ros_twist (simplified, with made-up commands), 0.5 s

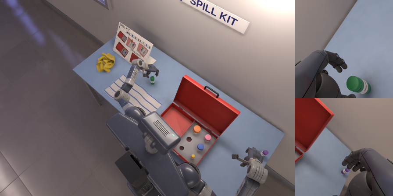R 404 -356 1232, 0 0 -100, 97 26 0, 70, tips 15 4 124, 21 89 126, 4 89 125, -12 90 122, -28 92 108. L 505 553 940, 0 0 -100, -92 39 0, 58, tips 15 -11 124, 24 -83 125, 7 -83 126, -10 -40 66, -22 -39 59. Base. Camera -109 -189 2393, 27 37 -89, 76 -65 -4

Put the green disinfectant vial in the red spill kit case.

right_twist: {linear: {x: 0.000, y: 0.000, z: 0.000}, angular: {x: 0.00, y: 0.00, z: 0.00}}
right_gripper: {position: 0.070}
right_thumb: {thumb_x: 0.000, thumb_y: 0.000, thumb_z: 0.000}
right_index: {index_x: 0.000, index_y: 0.000, index_z: 0.000}
right_middle: {middle_x: 0.000, middle_y: 0.000, middle_z: 0.000}
right_ring: {ring_x: 0.000, ring_y: 0.000, ring_z: 0.000}
right_little: {little_x: 0.000, little_y: 0.000, little_z: 0.000}
left_twist: {linear: {x: -0.002, y: -0.001, z: -0.098}, angular: {x: 0.00, y: 0.00, z: 0.00}}
left_gripper: {position: 0.057}
left_thumb: {thumb_x: 0.000, thumb_y: 0.000, thumb_z: 0.000}
left_index: {index_x: 0.000, index_y: 0.000, index_z: 0.000}
left_middle: {middle_x: 0.000, middle_y: 0.000, middle_z: 0.000}
left_ring: {ring_x: 0.000, ring_y: 0.000, ring_z: 0.000}
left_little: {little_x: 0.000, little_y: 0.000, little_z: 0.000}
cmd_vel: {linear: {x: 0.000, y: 0.000}, angular: {z: 0.000}}
